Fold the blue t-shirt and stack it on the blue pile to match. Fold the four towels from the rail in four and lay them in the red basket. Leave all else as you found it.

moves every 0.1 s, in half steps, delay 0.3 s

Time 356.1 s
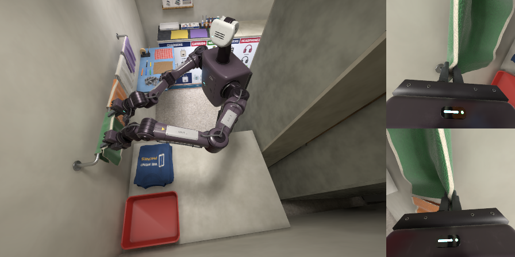C559 R382653364412547490453412494006e453662449 L388653318412547490546588506009e523637319

hold
hold
hold
hold
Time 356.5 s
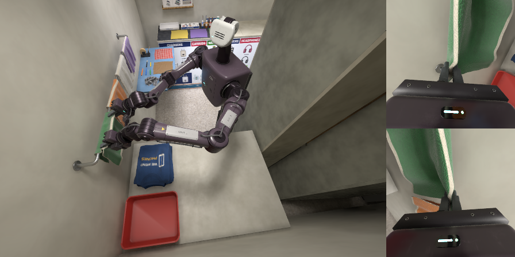C559 R382653364412547490453412494006e453662449 L388653318412547490546588506009e523637319

hold
hold
hold
R513492507 L512492505
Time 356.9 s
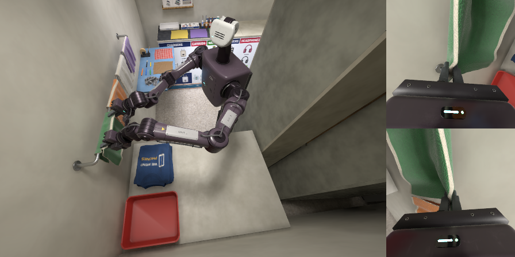C559 R382653364412547490453412494006e453662449 L388653318412547490546588506009e523637319

R523488508497498499500 L522488506499500498500
R530486508496496498500 L530486508
R533488509498496497500 L533486509
R534488508497496499500 L533488506501502497500e515490494
R534490508497496499500 L533490506
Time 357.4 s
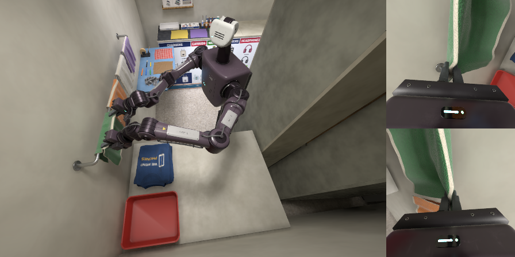C559 R384652364413547488453412495006e453663449 L390653319413547489547588506009e524636318

R537494509496494498500 L534492508499500498500
R540494510496494498500 L537494509
R540496510498494497500 L540494510501500497500
R544498509496494498500 L543498508
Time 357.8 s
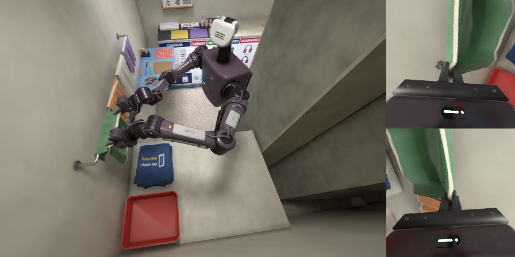C559 R392650365414548485452412495006e452664452 L397650320413548490548588506009e530635316

R550504511496494498500 L546502508
R553510512497494499500 L551508508
R553514512496494500500 L553512509
R552520510495494498500 L551516508
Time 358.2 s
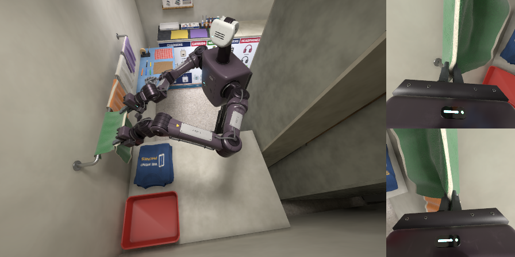C559 R401650366416549479451413494006e451666455 L405650321414550490549587506009e536636313

R544524509496494498500e500512512 L546520508
R534526508496494498500e501514511 L538526506
R522530506498496497500 L525530504501500497500
R514538504499498494500 L517532502500500496500
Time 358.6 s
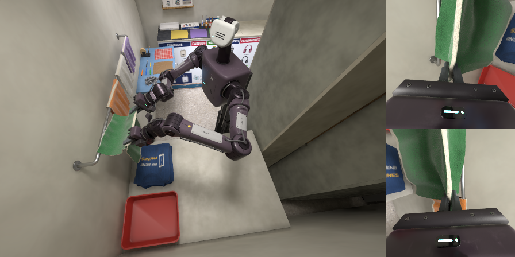C559 R411652367417549474451413494006e450668459 L415652322414550490549587506009e546638310

R509546504501498493500 L510540501501500493500
R508552502501500493500 L507546501501500493500
R508556502500500491500 L507550501501500493500
R508556502500500491500 L508554498501500493500
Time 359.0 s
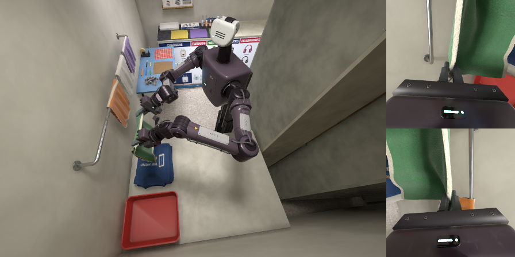C559 R418660368419551470448415494006e450671462 L423659323415551490551586506009e553640309

R507554501501500493500 L508554498500500491500
R504550500502500492500 L506552499501498493500
R499544498503496494500 L502548496501494493500e488504500
R495538496505494497500 L502542495500492496500
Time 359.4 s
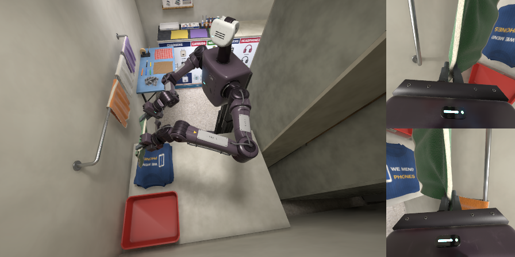C559 R419671368422555470444418494006e453678463 L424669323417556491555583506009e553642309

R490536494506494499500 L502536495501490497500
R483534491507494501500 L502536495500486496500
R480530488509494500500 L500532491500484496500
R477526488506494499500 L500530491501486497500
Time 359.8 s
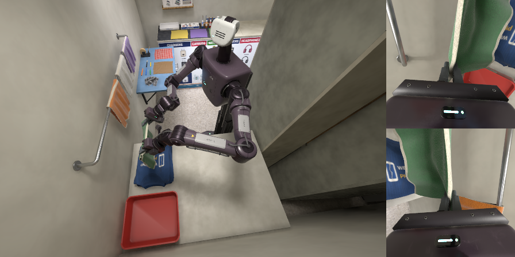C559 R419682366425560470440420491006e457683463 L425680321421560489560580509009e552644309

R476526486506494499500 L498528492499486498500
R475524484506496499500 L497524490499488498500
R475518484504496500500e523510471 L498522492501488497500
R476516486504496500500 L498520492501488497500
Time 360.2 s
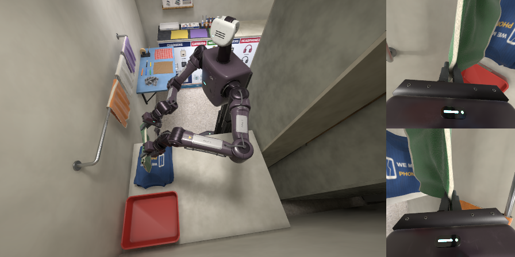C559 R414690363427562471440422483005e461688461 L424689319425563481561578516009e550646310

R478514489504496500500 L498518492500490500500
R482510492503496501500 L498514497500492500500
R491506496 L500506500
hold
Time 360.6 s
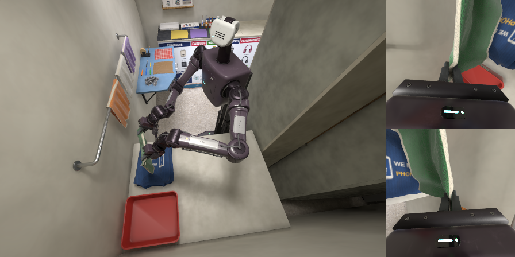C559 R408695359429564471440423478005e465690457 L423695316428564474560577522009e546648311

hold
R503496505502500499500
hold
L501498502
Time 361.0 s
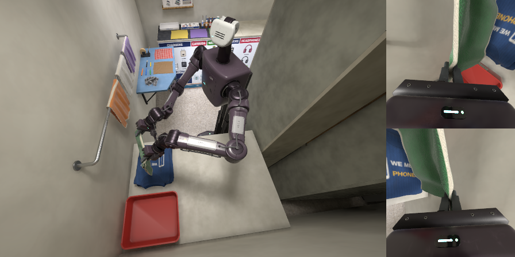C559 R405697357429564471441423476005e466690455 L423697315429564471559577524009e545648311

hold
hold
hold
R501496502
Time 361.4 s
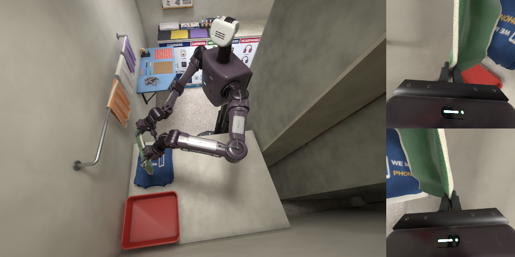C559 R405697357429565471440424476005e466690455 L423697315429564471559577524009e545648311

hold
hold
hold
R501498506
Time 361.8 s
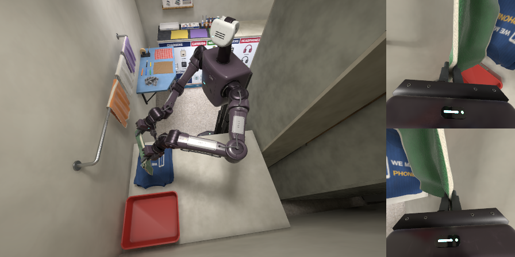C559 R405697357429564471440424476005e466689454 L423697315429564471559577524009e545648311

hold
hold
R502498503
hold
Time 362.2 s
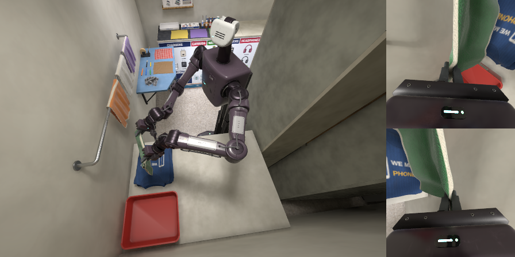C559 R405697357429564471440424476005e466689454 L423697315429564471559577524009e545648311

hold
B500500502
B499501509
B498502522
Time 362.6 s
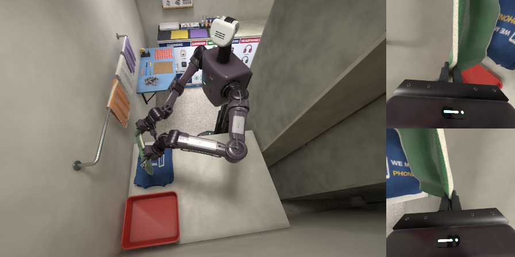C559 R405697357429564471440424476005e466690454 L423697315429564471559577524009e545648311

B496504537
B495505549
B494506558
B493507566
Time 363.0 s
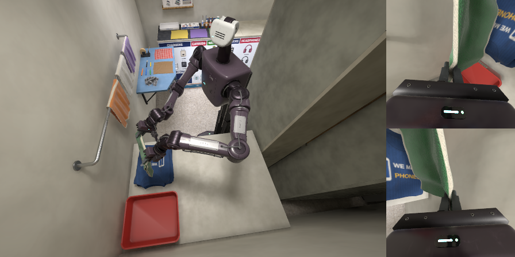C559 R408697353430565469441424474005e467690451 L427697311430564469559577526009e550648310

B493508570
B493507571
B492507571
B493507567
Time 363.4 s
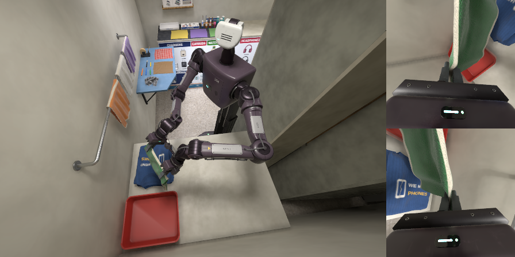C559 R430697327437565457446424464005e470689435 L456697289436564457553577536008e577648311

B494506559
B495505550
R496498505500498500500 B496504539
B497503525
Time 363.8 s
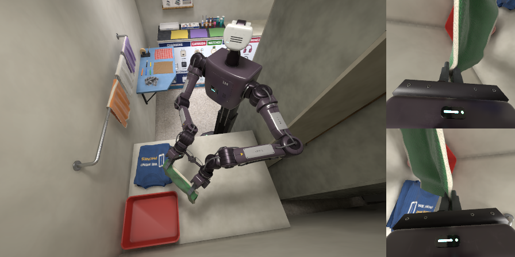C559 R462697302447565445455424453005e478690416 L496697270447564444544577547008e609648317

B499501511
hold
hold
hold
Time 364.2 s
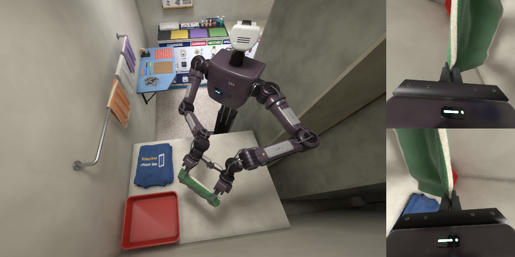C559 R483697291455565439462424448005e484690406 L520697264454564438538577552006e626648324

hold
hold
hold
R498500505 L498500505
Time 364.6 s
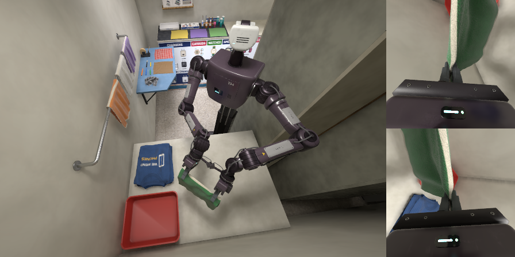C559 R482697291455565438462424448005e484690406 L520697264455564438538577552006e626648324

R496510505e505510497 L496508505e492512498
R496522505e505522497 L498520504e494524497
R498532504e505532497 L499532503e495536498
R499540503e505538497 L501540502e495542498
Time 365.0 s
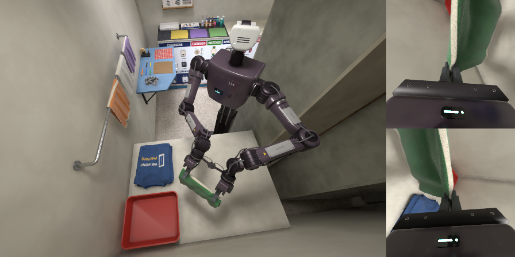C559 R484697291455565438462424448005e484690406 L521697264455564438538577552006e627649325

R502548503e506542499 L502548503e495546498
R502544503e506542499 L500544504e495544498
R498538505e505540497 L498538505e495542498
R498536505e505538497 L498534504e495540498
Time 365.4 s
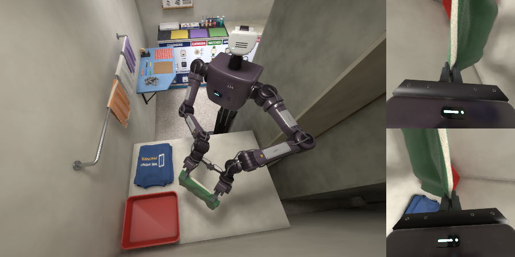C559 R483705291455565438462424448005e484697406 L520705264455564438538577552006e626655325

R498538505e505538497 L499536503e495540498
R500536504e505538497 L499536503e495540498
R500536504e504538495 L500536504e495540498
R499536503e504538495 L500536504e495542498
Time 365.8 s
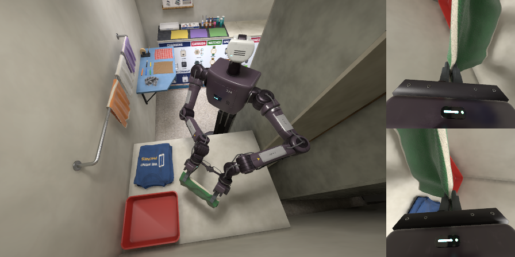C559 R483714291455565438462424448005e485706406 L520715264455564438538577552006e626665325

R499538503e505540497 L502538503e496542498
R500538504e505540497 L499540503e495542498
R500536504e505538497 L499536503e495542498
R500536504e505538497 L500534504e495540498
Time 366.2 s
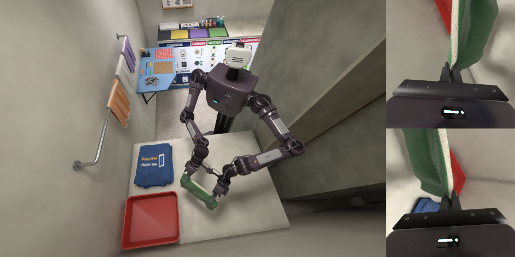C559 R483723291455565438462424448005e485715406 L520723264455564438538577552006e626674325

R498538504e505540497 L500538504e496540498
R499538503e505540497 L499538503e495542498
R500532504e504536495 L499530503e495542498
R500520504e503530494 L499520503e495532498
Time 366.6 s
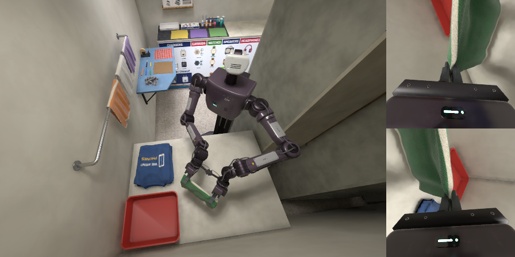C559 R483732291455565438462424448005e485724406 L520732264455564438538577552006e626683325

Re503516494 L500508504e496516498
hold
hold
hold
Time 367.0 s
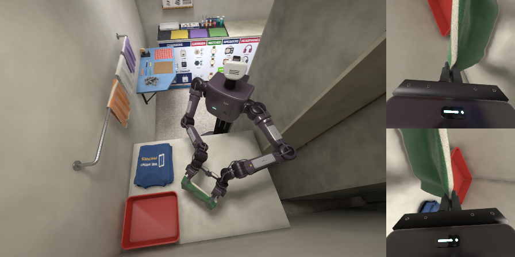C559 R483740291455565438462424448005e485732406 L520740264455564438538577552006e626691324

hold
R499500503
hold
hold
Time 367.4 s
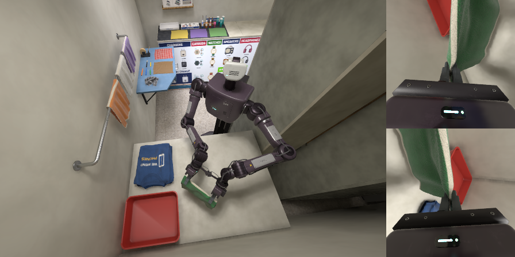C559 R483739291455565438462424448005e485732406 L520740264455564438538577552006e626691324

R500514504 L500514504
R501532506 L500532504
R501542506502500499500 L502540503502500499500
R502542508 L503542505
R503542510502500499500 L504544507502500499500
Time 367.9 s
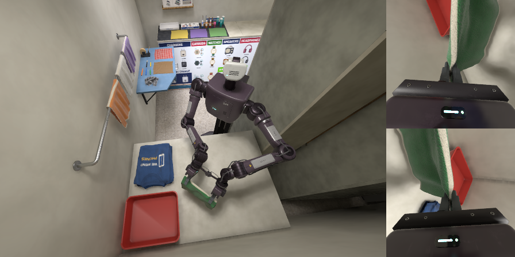C559 R483742291455565438462424448005e485733406 L520742264455564438538577552006e626692324

R506546515 L507546512501500497500
R512546521502500499500 L513544518
R516546528 L518546529502500499500
R520546532502500499500 L523544533
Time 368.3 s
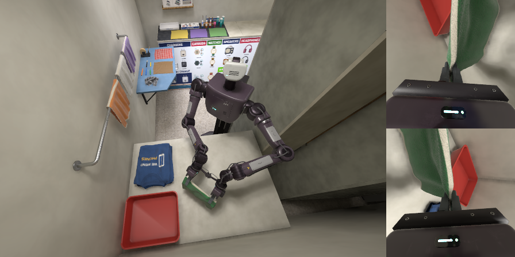C559 R484752292455566439461425447005e486736409 L521752265455566439539575553006e626695325

R524546535 L522544536502500499500
R523546537503500498500 L525546536
R523548537 L523546537502500499500
R525544536 L525544536
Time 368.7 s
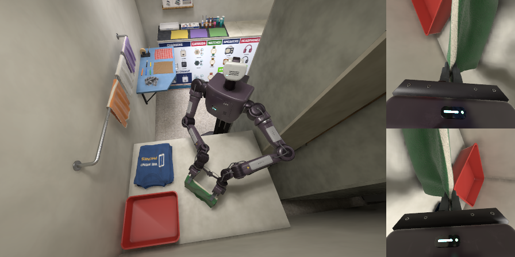C559 R488763297456567440460425447005e486740413 L525763270456567440540575554006e630697327

R524544539502500499500 L526544538502500499490e509506508
R527542540503498498500 L526544538503500498500e513502507
R527544540 L526542538
R524542539502500499500 L527542540501500497500
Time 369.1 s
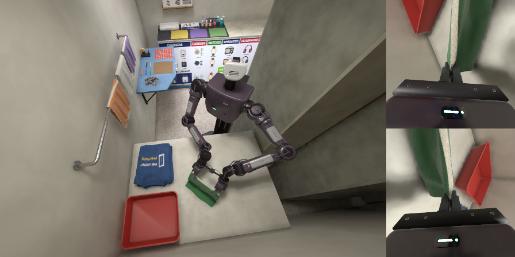C559 R494773305456568441460426446005e485744418 L531773278456568441540574555006e634700329

R526540538502500499500 L527540540
R526538538 L526538538
R526536538 L525536536
R523534537502500499500 L525532536
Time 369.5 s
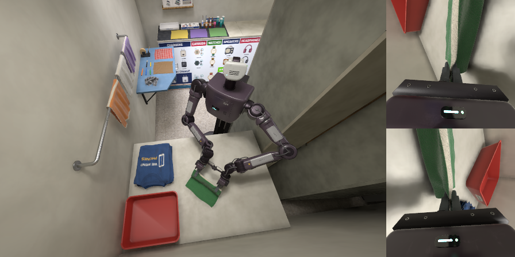C559 R500783313457569442459428444005e484746423 L537783286458569442541572556005e637701331

R522530536 L524530535
R521528534e510508510 L521530534
R520526532 L519526530
R521524529 L518524529
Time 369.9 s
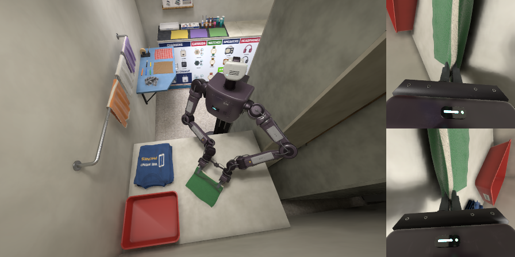C559 R505790320457569442459428444005e484748426 L542790293458569442541572556005e640702334

R516520525 L516520525
R509510516 L510510517
R502502508
hold
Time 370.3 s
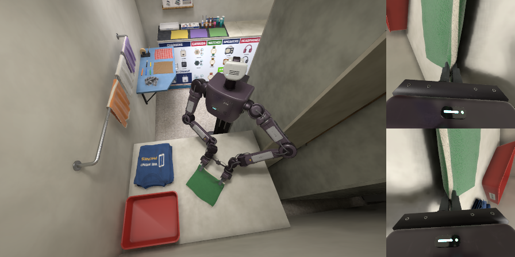C559 R510797327457570442459428444005e485749428 L547797300458569442541572556005e642704335

L501500502
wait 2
R501498502 L501498502
L500498500
hold
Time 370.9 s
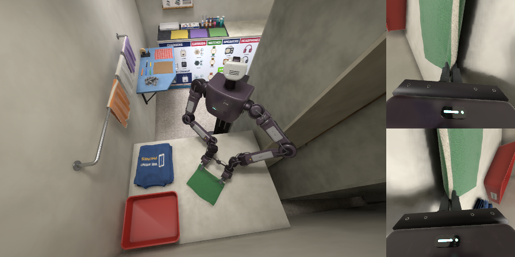C559 R511798329457570442459428444005e485749428 L548798301458569442541572556005e642705336

hold
R499500503
hold
R499498503500500500510 L501498502500500500510
R499496503500500500508 L501498502500500500509
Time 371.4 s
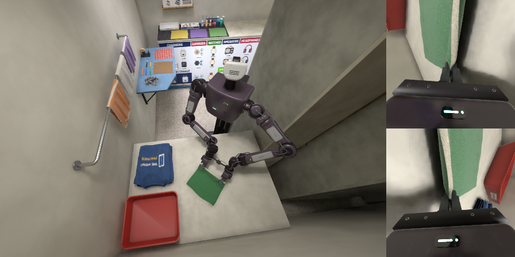C559 R511798328457570442459428444005e485749428 L548798301458569442541572556005e642704336

R499496503500500500520 L502496503502500499521
R502494503502500499500 L500494504503500498500
R503494505503500498500 L501494506503500498500
R504494507502500496500 L504494507503500498500
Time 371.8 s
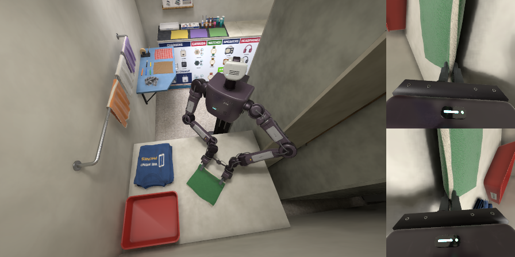C559 R511798328457570442459428444005e485749428 L548798301458569442541572556015e643704336

R507496512506500494500 L506494510504500495500
R510496517508500493500 L507496517508500493500
R512496521509500492500 L509496520511500491500
R515496522513500490500 L515496522513500490500
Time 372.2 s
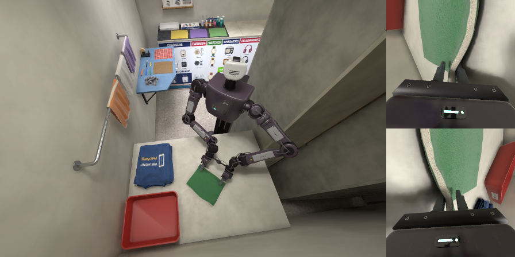C559 R512797329459572444457430442025e485749428 L549797302459572444542570558026e643703336

R516496525516500488500 L516494525515500489500
R517492527518500487500 L517492527518500487500
R515486522516498488519 L515486522516500488518
R507480512511496491500 L511482515513498490500
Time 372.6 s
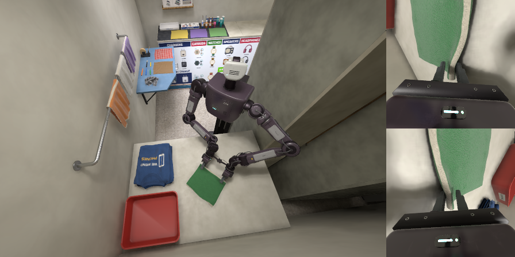C559 R514797333464579451453439436025e486751430 L552797306464579451547561564026e645701336

R500474504511496491500 L506476510511494491500
R499470503513494490500 L504468511513492490500
R500464500514490492500 L504464511513492490500e481488483
R497462499514488492500 L504462511515490489500
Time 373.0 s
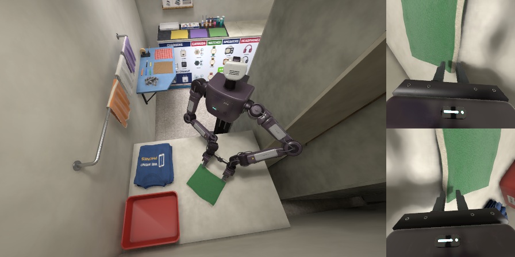C559 R517794337471587460450450429029e488752432 L555793310471587460550550571030e645699336

R494460497512486493500 L501460511514486492500
R488460491510484494500 L500460509512482493500
R483460487509484495500 L499460510510482494500
R479464484509484495500 L498462508509482495500
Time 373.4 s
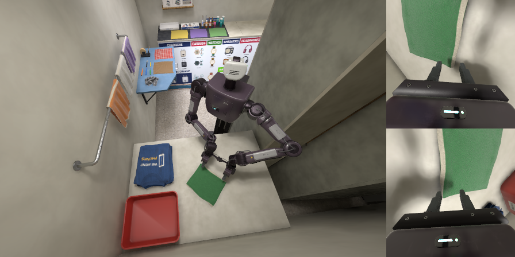C559 R516786336480592467453462421044e491753432 L556786311480592467548539579044e642697333

R479468484507484496500 L495468507507484496500
R482472485505486497500 L494472506507488496500e471488484
R485480490503492498500 L496480505505492497500
R493490495502498499500
